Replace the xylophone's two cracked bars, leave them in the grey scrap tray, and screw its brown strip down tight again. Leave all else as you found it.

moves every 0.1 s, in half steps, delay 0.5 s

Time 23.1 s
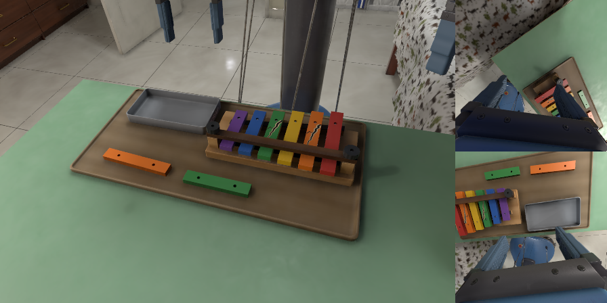C548 R477579401499598482404504526094e486537489 L584575357495598483412487455094e576543442

hold
R500500500500508500500 L495504498500502500500
R501500497502518499500 L485510497502504499500
R502502495506540499500 L468522490505510497500
R501508493508564498460 L449536484508516498460
R502512490509584495460 L433548479508520498460
R504512487510598493462 L422558475509522495462
R504512487509604491500 L417562476511526494500
R504512487508606489500 L416562474511526494500
R507512487506606490500 L423558477509524495500
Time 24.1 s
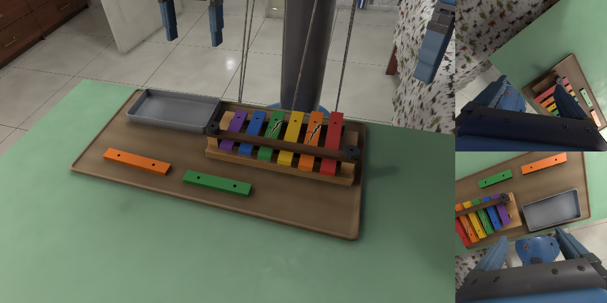C548 R477580400496599486412503548087e487537487 L579579356495599486409490460087e576543441

R506512486503606492500 L433554481507520496500
R506512486499606494500 L454544486505514497500
R505512484498608496500 L476532492502508499500
R507512483499608498500 L490518498500504500500
R508512485500606500500
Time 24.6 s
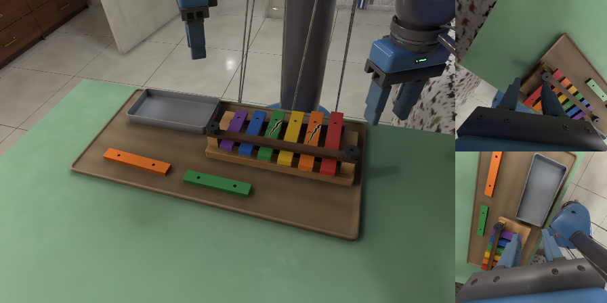C548 R479584396497600499488501599042e487532478 L557595349498600497402497481042e571541431

R508512485500606500500 L500500500
R505512484500606500500
R504512482499608498500
R504512482499608498500
R505512484500608500500
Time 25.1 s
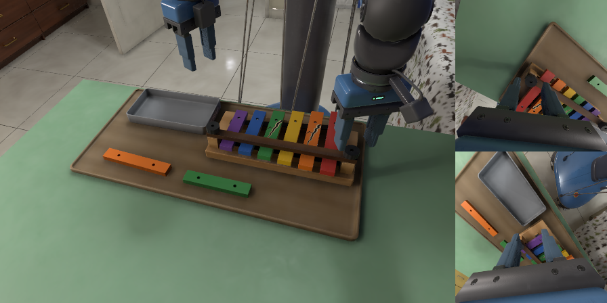C548 R480588392500600500578500562042e486528472 L548605346500600500400500490042e566538424

R505510484500606500500
R505512484502606499500
R507512483501608497500
R508512485500606496500
R506512486502606495500
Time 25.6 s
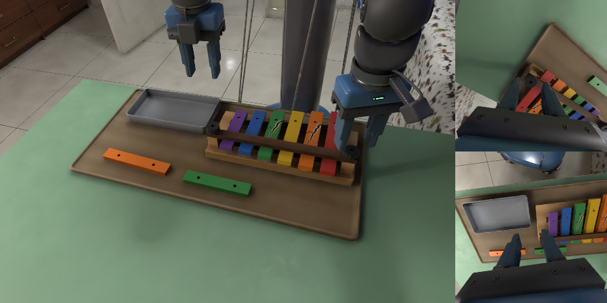C548 R482591387500600500594500465042e486524467 L548605346500600500400500490042e566538424

R506512481500606491500
R508512480498606488500
R506512481495606487500
R506512481493606486500
R506514481490600489500
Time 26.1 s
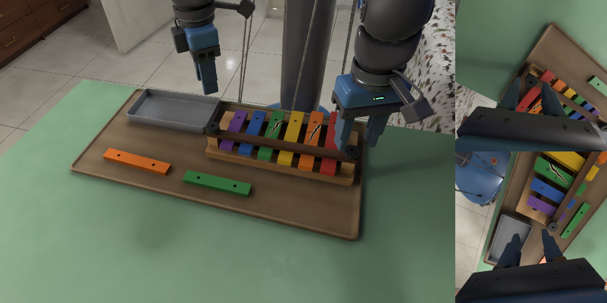C548 R483595382502600500520500402042e487518461 L548605346500600500400500490042e566538424

R504516482489590492500
R502518486491568496500
R500518491494542497500
R500514496496520497500
hold
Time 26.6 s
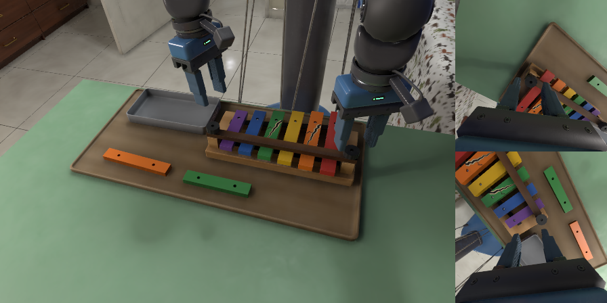C548 R485598377510599490427500431042e485516459 L548605346500600500400500490042e566538424

R500500500
hold
hold
hold
hold
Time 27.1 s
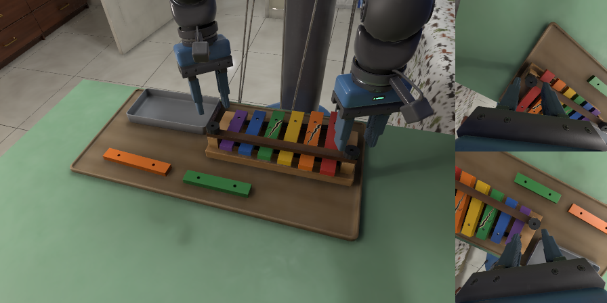C548 R485603374507598480405500470042e486519461 L548605346500600500400500490042e566538424

R497500504500502500500 L496498502 B500500501
R494500505 L494498501500502500500 B501501503
R492500506 L490500503 B501501504
R489498508500502500500 L487500505500502500500 B502501506
R486500512500504500500 L483500507500504500500 B502501507
R483500516500504500500 L480500506500504500500 B503502509
R481500519501504502500 L477500508500504500500 B503503510
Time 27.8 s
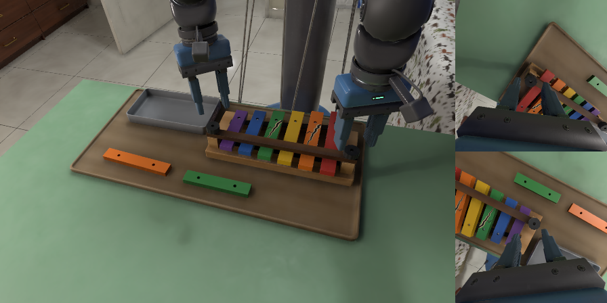C548 R485603374506598480404500470042e486519462 L548604347500600500400500490042e566538424

R479498520500506500500 L472498508500504500500 B504503512
R477500521500506500500 L471500509500506500500 B504503514
R474500523500506500500 L467500510500506500500 B505503515
R471500526500506500500 L464500512500506500500 B505503516
R467500528500506500500 L460498514500508500500 B505503517
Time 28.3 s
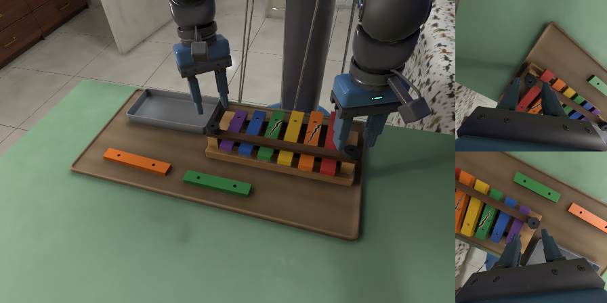C548 R485603375506598480405500470042e486523463 L548605346500600500400500491042e567538424

R464500530500508500500 L458500515500508500500 B505504519
R465500532500508500500 L458500515500508500500 B506504519
R464500535501508502500 L456500514501508502500 B506504520
R464500535501508502500 L454500515501508502500 B506505521
R460500537500510500500 L452498516500510500500 B507505522
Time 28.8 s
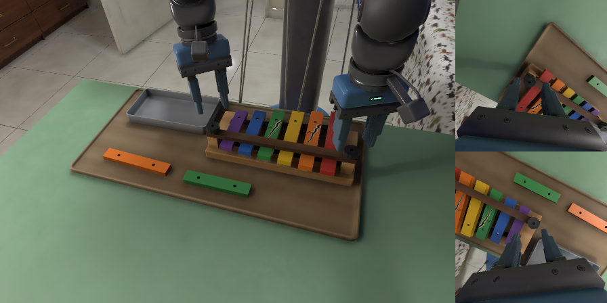C548 R485603374506598480404500471042e486529465 L547605346501600500400501491042e569538423

R460500537500510500500 L450498517500510500500 B507505523
R458500536500510500500 L448500516498510501500 B507505523
R457500538500510500500 L448500516498510501500 B507505523
R458500540500510500500 L447498519500510500500 B507505524
R458500540500510500500 L447498519501510502500 B507505524
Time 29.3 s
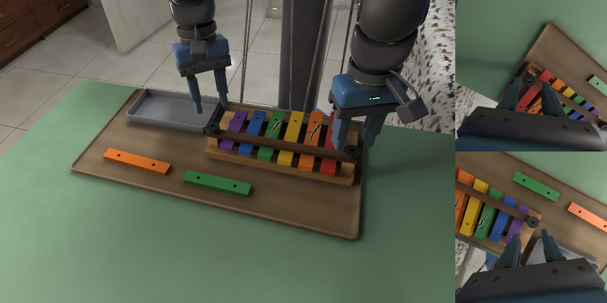C548 R485603375506598480404500471042e486534466 L547605347500600500400500491042e571538422

R458500540500510500500 L448500518501510502500 B507505524
R457500538501510502500 L448500518500510500500 B507505524
R457500538501510502500 L447500519500510500500 B507505524
R460500539502510499500 L448500518500508500500 B508505523
R459500537500508500500 L450498517500508500500 B507505523
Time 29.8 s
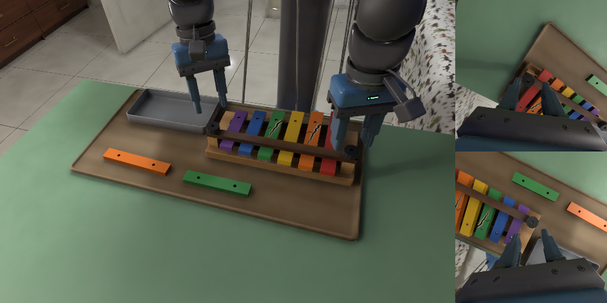C548 R484603375506598479404500471042e486539467 L546604346501600500400500492042e574538421

R458500536500508500500 L450498517500510500500 B507505523
R461500538500510500500 L450500517501510502500 B507505522
R465498536500510500500 L455500517501508502500 B507505521
R465500532501508502500 L456500516500508500500 B506505520
R465500532501508502500 L456498516500508500500 B505504520
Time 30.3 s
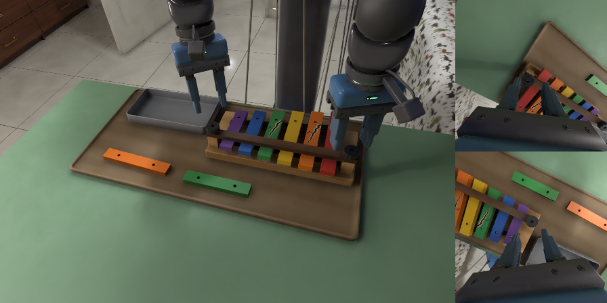C548 R484603375506598480404500472042e487542467 L546604346501600500400501491042e577538420

R467500531500508500500 L457498513500508500500 B505504519
R468500530500506500500 L462498513500508500500 B505503517
R471500526500506500500 L466500513500506500500 B505503516
R474500523500506500500 L468500512500506500500 B505503515
R477500521500506500500 L469500510500506500500 B504503513
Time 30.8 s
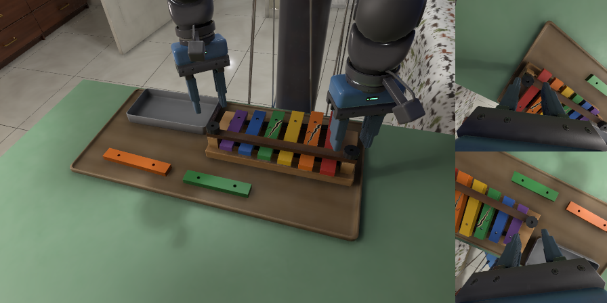C548 R484603375506598480404500472042e489544466 L546605346500600500400500492042e580537418

R479500520500506500500 L472500508501504502500 B504503512
R482498516500504500500 L479498507501504502500 B503502511
R485498515501504502500 L481498507500504500500 B503502509
R487500514 L483500507500504500500 B502502507
R488500511500502500500 L487500505 B502501506
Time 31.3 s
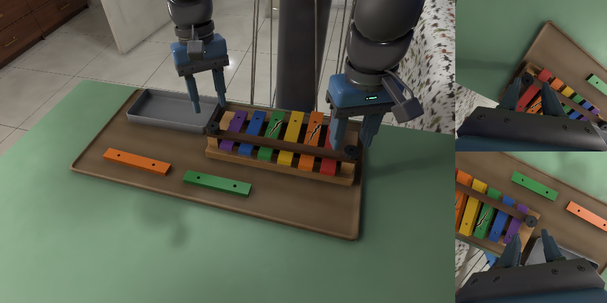C548 R484603375506598480404500472042e491545466 L546604347501600500400501492042e581536418

R492500506 L491500505 B501501505
R496500505 L495498503
L496498502
hold
hold
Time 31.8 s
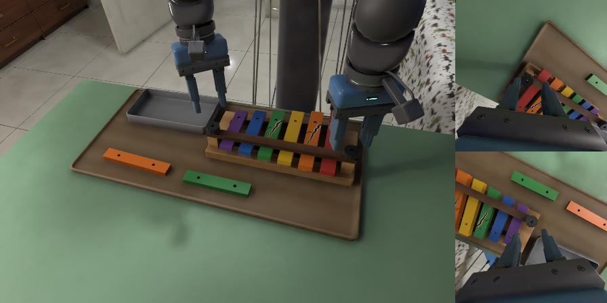C548 R484603375506598480404500472042e493545466 L546605346500600500400500492042e582536417

L500500500
hold
hold
hold
R500498500 L500498500
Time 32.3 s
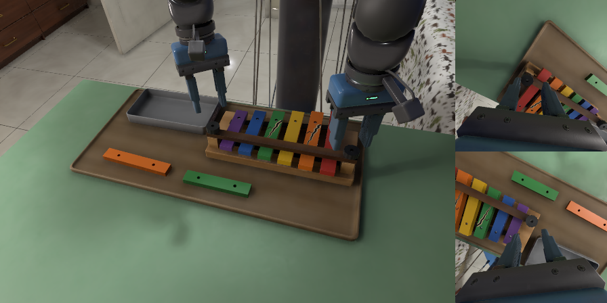C548 R484603375506598480404500472042e494545466 L546604347500600500400500492042e582536417

Re500510500 Le501512502
R500498500e500520500 Le501522502
Re500526500 Le502528504
Re499530498 Le501532502
Re499534498 Le501536502
Re500538496 Le500538500
Re499540494 Le500540500
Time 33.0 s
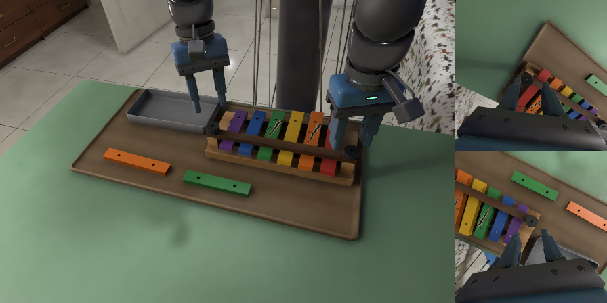C548 R484603375506598480404500471042e494546466 L546604346500600500400500492042e582537417

Re499540494 Le499540498
Re499538494 Le498536496
Re498534492 Le498532496
R500500500e498532492 Le498530496
Re499526494 Le498526496
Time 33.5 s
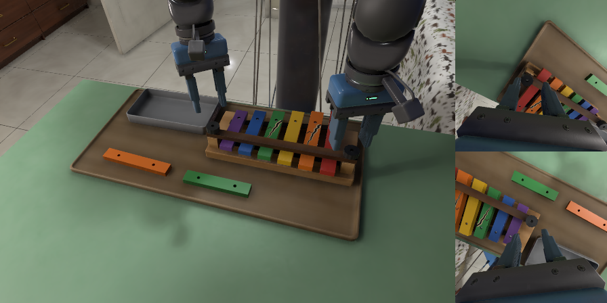C548 R484603375506598480404500472042e494554466 L546604346500600500400500492042e583546417

Re500520496 Le499518498
hold
hold
hold
L501502502
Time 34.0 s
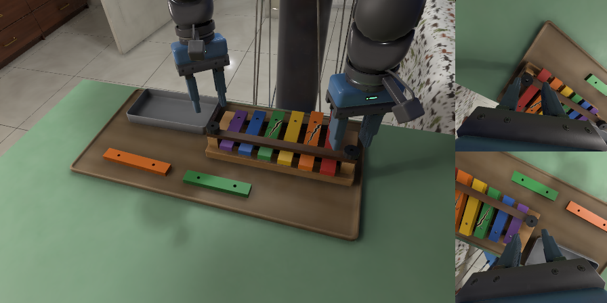C548 R484603375506598480404500472042e493565464 L546604346500600500400500492042e582556417

hold
hold
R501500493505500502500 L504496500500510500500
R502502486513498504500 L509496500500520500500
R504504473522498507500 L511506499500520500500
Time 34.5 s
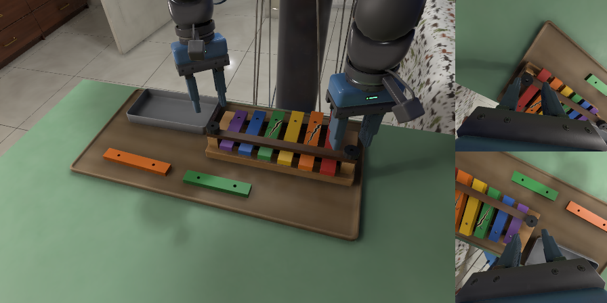C548 R484603375506598480404500472042e493567463 L546604346500600500400500492042e582558416

R505510466527498508500 L509514500500514500500
R504512473522498507500 L504512500500508500500
R502514486511498503500 L502504499
hold
hold
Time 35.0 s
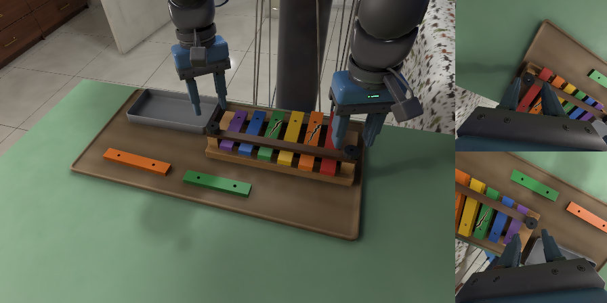C548 R484603373504599487404500471042e493567459 L547604347500600500400500501042e583558416

hold
hold
R500508500 L500508500
R501518502 L500516500498500501500
R501522502 L500520500
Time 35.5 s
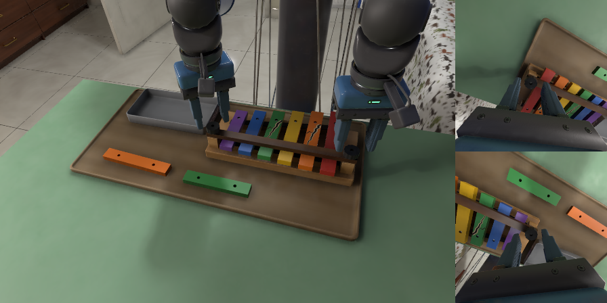C548 R485606368500600500405500469042e492565446 L548606346500600500400500506042e583558417

R501520502 L501520502
R501516502 L499518503
R500514500500500500476 L500514500500500500476
R500508500 L500508500
hold
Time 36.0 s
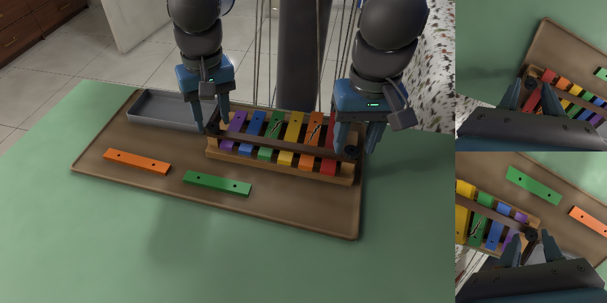C548 R485608368500600500405500469042e492565447 L548608346500600500400500506042e584559418

R500500500
hold
hold
hold
hold
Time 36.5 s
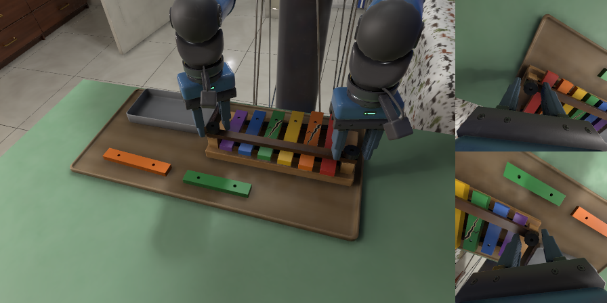C548 R485612369500600500405500469042e492565447 L548612347500600500400500506037e584559418

R503498501500492500500 L498498501500492500490
R502498499500452500500 L498498501500452500500
R502498499500406500500 L498498501500406500500
R503498501500386500490 L498498501501386502500
R503498501500382500500 L498498501501382502500
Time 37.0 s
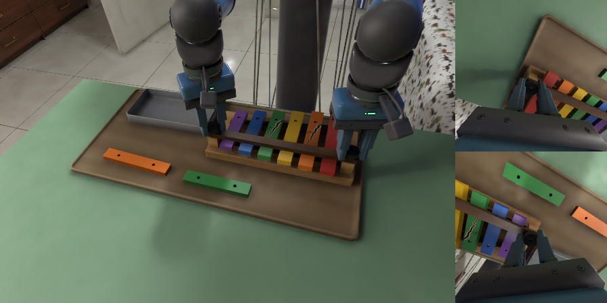C548 R484612369500600500405500470026e492565447 L548612347500600500400500506025e584559418

R503498501500382500500 L498498501500382500500
R503498501500382500500 L498498501500382500500
R503498501500382500500 L500498500501384502500
R503498501500382500500 L500498500500384500500
R503498501500382500500 L500498500500382500500
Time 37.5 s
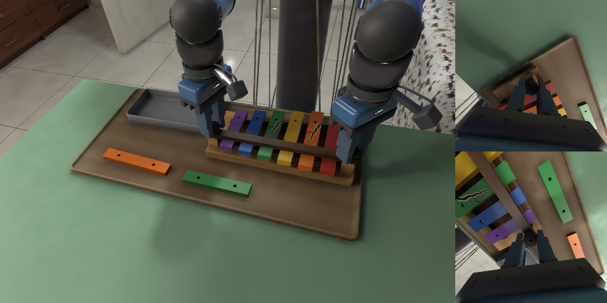C548 R484612369500600500446500416026e492565447 L548612347500600500419500441025e584559418

R503498501500382500500 L500498500500382500500
R503498501500382500500 L498498501500384500500
R501498502500382500500 L498498501500384500500
R501498502500382500500 L498498501500384500500
R501498502500382500500 L501498502500384500500
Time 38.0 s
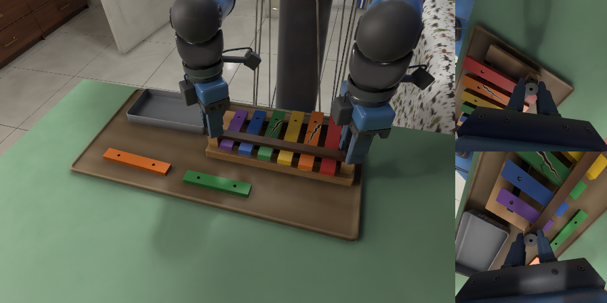C548 R484612368500600500551500414026e492565447 L548612347500600500518500402025e584559418

R501498502500382500500 L501498502500384500500
R501498502500384500500 L499498503500382500500
R499498503500384500500 L498498501500382500500
R498498501500382500500 L498498501500384500500
R500498500500384500500 L500498500500384500500
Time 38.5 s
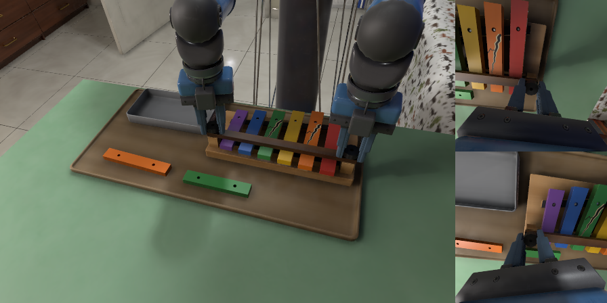C548 R485612368500600500600500509026e492565447 L548612346500600500596500472025e584559418

R500498500500384500500 L500498500500382500500
R500498500500384500500 L500498500500384500500
R500498500500382500500 L500498500500384500500
R500498500500382500500 L500498500500382500500
R500498500500388500510 L498498501500388500510
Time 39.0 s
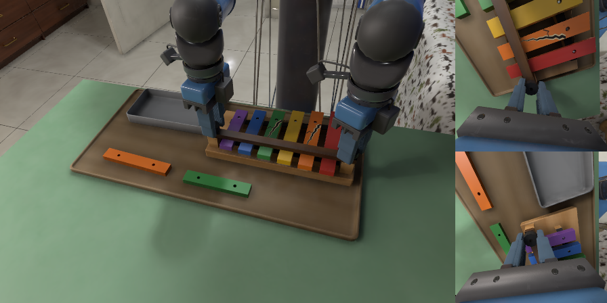C548 R485612369500600500536500593026e492565447 L548612347500600500567500574025e584559418

R500498500500418500508 L498498501500418500508
R500498500500450500500 L500498500500450500500
R500500500500476500500 L500500500500476500500
hold
L501500502
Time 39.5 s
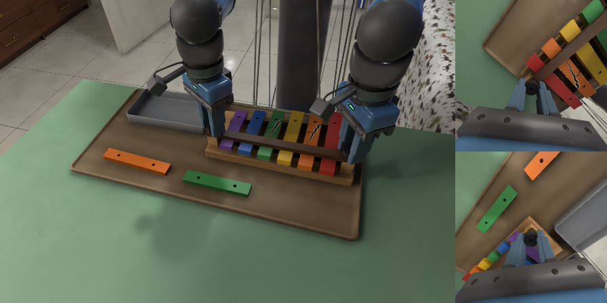C548 R485612369500600501433500574026e492565447 L548612347500600500464500593025e584559418

hold
hold
hold
R500500500500550500500 L500500500500550500500
R500500500500598500500 L500500500500598500500
R500498500500614500500 L500498500500614500500
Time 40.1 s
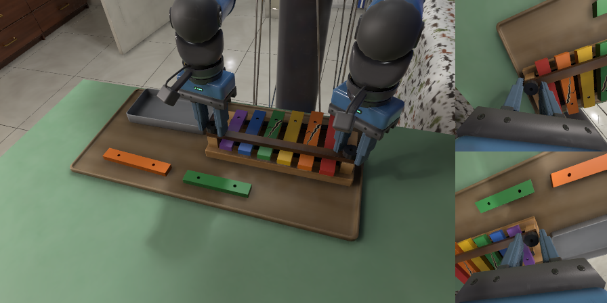C548 R485612368500600500412500548034e492565447 L548612347500600500435500576033e584559418

R501498502500616500500 L500498500500616500500
R501500502500618500500 L500500500500618500500
R500500500500618500500 L500500500500618500500
R500498500500616500500 L500500500500616500500
R500498500500616500500 L500498500500616500500
R500500500500616500500 L500498500500616500500
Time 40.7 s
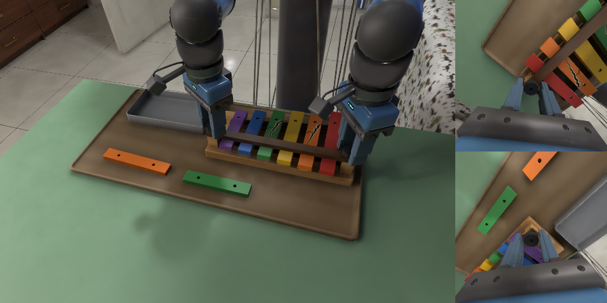C548 R485612368500600500453500588034e492565447 L548612347500600500488500599033e584559418

R500500500500616500500 L500500500500616500500
R500500500500616500500 L501500502500616500500
R500500500500616500500 L501500502500616500500
R500498500500616500500 L500500500500616500500
R500498500500618500500 L500500500500618500500
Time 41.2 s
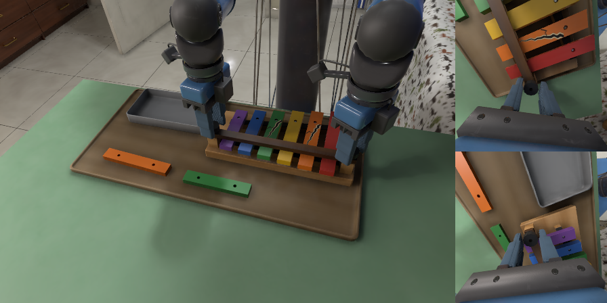C548 R485612369500600500559500581034e492565447 L548612347500600500584500554033e584559418

R500500500500618500500 L500498500500618500500
R500500500500616500500 L500498500500616500500
R500500500499616498500 L500498500498616501500
R501500502499616498500 L500500500498616501500
R501498502500616500500 L500500500500616500500
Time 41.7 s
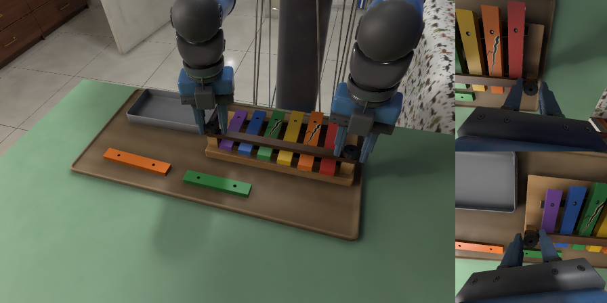C548 R485612369499600500599500483034e492565447 L548612347500600500586500449033e584559418

R500498500500616500500 L501500502499616498500
R500500500500616500500 L500500500499616498500
R500500500500616500500 L498500501500616500500
R500500500500618500500 L498498501500618500500
R500500500500612500484 L501498502500612500485
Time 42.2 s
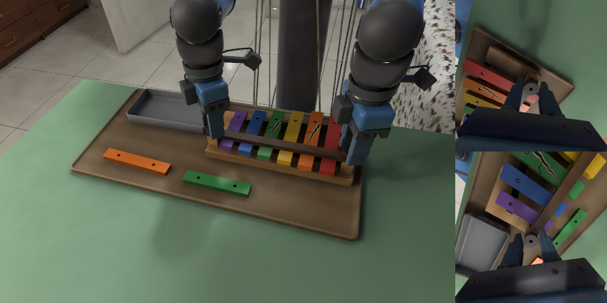C548 R485612369500600500529500404034e492565447 L548612346499600500492500400033e584559418

R500498500500582500500 L500500500500582500500
R500498500500540500500 L500500500500540500500
R500500500500474500500 L500500500500474500500
R501500502500414500500 L500500500500414500500
R501500502500388500500 L500500500500388500500
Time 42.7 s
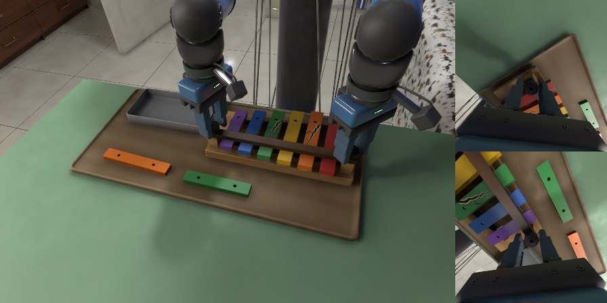C548 R485612368500600500427500432034e492565447 L548612347500600500407500463033e584559418

R501500502500384500500 L500500500500384500500
R501500502500384500500 L500500500500384500500
R500500500500384500500 L500500500500384500490
R500500500500384500500 L500500500500384500500
R500500500500382500500 L500500500500382500500
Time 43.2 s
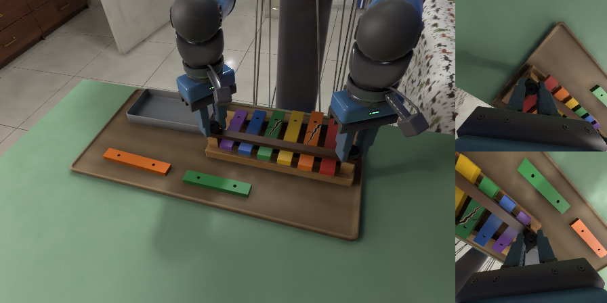C548 R485612368500600500422500438026e492565447 L548612347500600500405500470025e584559418

R500500500500382500500 L500500500500382500500
R500500500500384500500 L501500502500384500500
R500500500500384500500 L501500502500384500500
R500500500500384500500 L501500502500382500500
R500500500500382500500 L501500502500382500500
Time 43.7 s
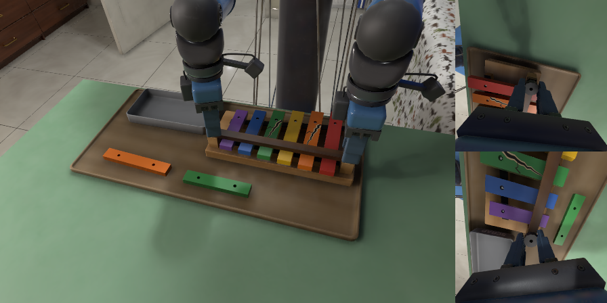C548 R485612369500600500521500402026e492565447 L548612347500600500484500401025e584559418

R502500499500382500500 L500500500500384500500
R502500499500384500500 L500500500500384500500
R502500499500384500500 L500500500500384500500
R502500499500384500500 L500500500500384500500
R502500499500382500500 L498500501500382500500
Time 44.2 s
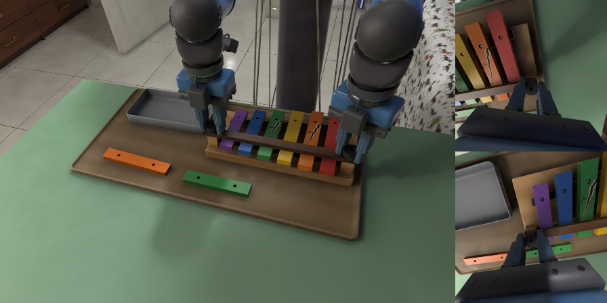C548 R485612369500600500597500476026e492565447 L548612346500600500582500443025e584559418

R502500499500382500500 L498500501500384500500
R502500499500384500500 L498500501500384500500
R503500501500384500500 L500500500500382500500
R503500501500382500500 L500500500500384500500
R503500501500382500500 L500500500500384500500
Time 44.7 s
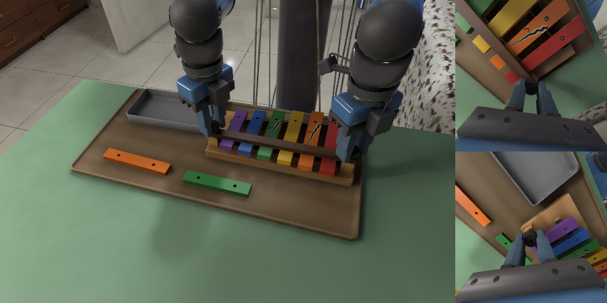C548 R484612369500600500565500576026e492565447 L548611346500600500588500548025e584559418

R503500501500388500510 L500500500500388500510
R503500501500418500507 L500500500500416500508
R503500501500450500500 L500500500500450500500
R501500502500476500500 L500500500500476500500
hold
